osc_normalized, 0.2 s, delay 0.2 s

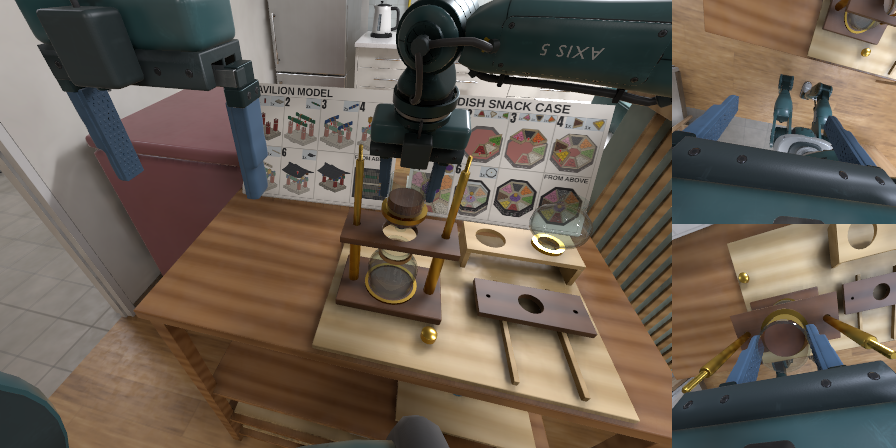R 500 3 247, 20 0 -98, 0 -100 0, 55. L 297 190 366, 0 0 -100, 0 -100 0, 110. Base. Camera 112 20 492, 75 18 -64, 23 -97 0

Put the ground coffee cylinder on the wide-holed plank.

[-0.001, 0.001, -0.079, 0.000, 0.000, 0.000, 0.10, 0.000, 0.000, 0.000, 0.000, 0.000, 0.000, -1.00, 0.000, 0.000, 0.000]
